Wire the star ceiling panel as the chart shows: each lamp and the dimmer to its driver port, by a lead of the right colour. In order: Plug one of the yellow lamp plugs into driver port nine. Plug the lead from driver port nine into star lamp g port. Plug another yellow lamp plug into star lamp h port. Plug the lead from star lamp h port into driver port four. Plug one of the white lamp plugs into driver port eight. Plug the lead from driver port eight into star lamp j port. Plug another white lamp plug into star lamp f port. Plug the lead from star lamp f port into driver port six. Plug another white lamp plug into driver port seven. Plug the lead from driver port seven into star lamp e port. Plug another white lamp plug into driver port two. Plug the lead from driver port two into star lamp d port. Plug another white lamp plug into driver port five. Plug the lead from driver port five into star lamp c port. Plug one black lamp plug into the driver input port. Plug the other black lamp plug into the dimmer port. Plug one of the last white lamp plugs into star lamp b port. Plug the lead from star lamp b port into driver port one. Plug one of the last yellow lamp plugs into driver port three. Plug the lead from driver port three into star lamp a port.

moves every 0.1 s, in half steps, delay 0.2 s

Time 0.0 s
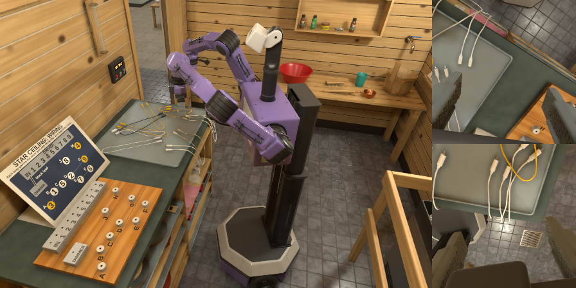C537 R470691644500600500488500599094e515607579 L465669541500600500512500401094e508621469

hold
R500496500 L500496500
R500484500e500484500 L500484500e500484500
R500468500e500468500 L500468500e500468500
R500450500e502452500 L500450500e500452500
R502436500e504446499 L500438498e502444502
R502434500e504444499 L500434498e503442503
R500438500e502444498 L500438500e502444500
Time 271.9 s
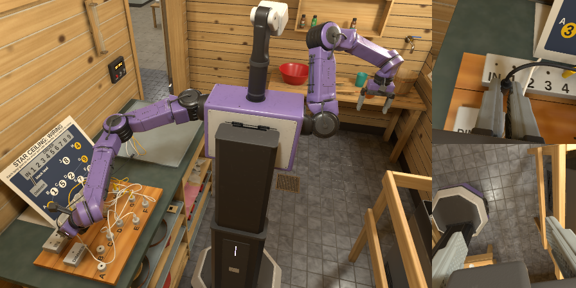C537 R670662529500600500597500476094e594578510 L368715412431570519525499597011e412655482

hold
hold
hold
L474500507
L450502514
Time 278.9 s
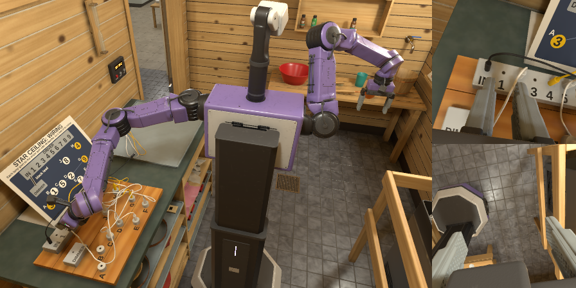C537 R670662529500600500597500476094e594578510 L369705421434572519516489598023e408649493

L533480659534466458500
L534490661534466458500e519458646
L534496663532464458500e532456642
L536498663530462455500e543452639
L536500663528462455500e554460635
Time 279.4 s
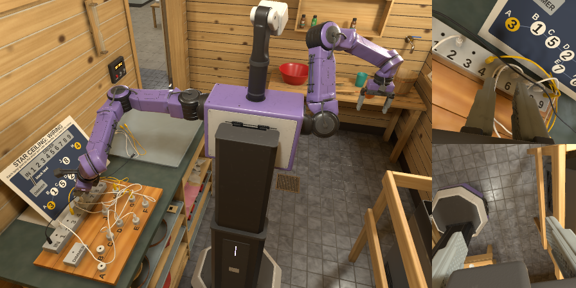C537 R670662529500600500597500476094e594577510 L375699453450584523487467593023e409640523

L536500663526460455500e567464632
L536502663524460454500
L536504663522458454500
L536508662519458453500
L534528655516460454500
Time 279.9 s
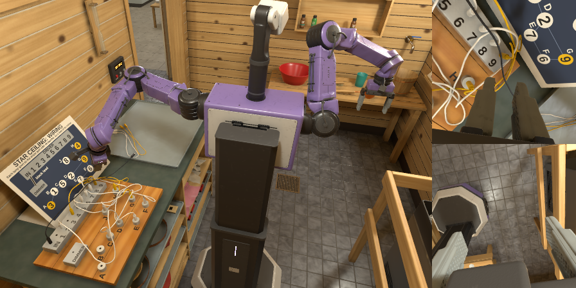C537 R670662529500600500597500476094e594577510 L381699483468591527454460580023e419634545

L531552646513462458500
L530568642511462459500
L531572640511462459500
L532566642509462459500
L532562644507462459500
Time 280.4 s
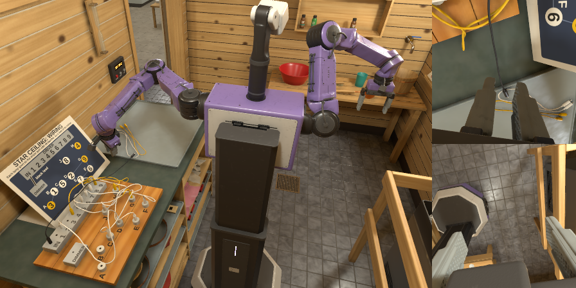C537 R670662529500600500597500476094e594577510 L388708514488595530424472558023e437634564

L531572638505464460500e562538534
L526584623502468464500
L521584591502476472500
L514572558500484482500
L506546528
